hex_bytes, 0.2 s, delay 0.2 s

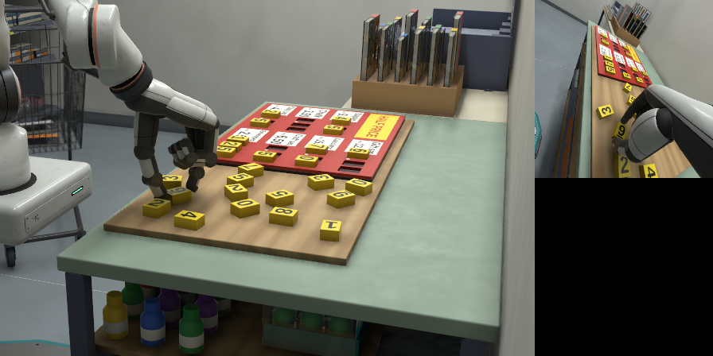R -137 420 1178, 3 100 2, 76 -4 64, 21, tips 21 37 176, 21 97 178, 9 62 105, -14 57 93, -30 55 84. Base. Camera 1319, 1 33 95, 100 -2 0

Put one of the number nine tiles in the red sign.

800800800800800800F8C8088197EF8077DD7F18027FF7D380A7FF7D98008047DD800800800
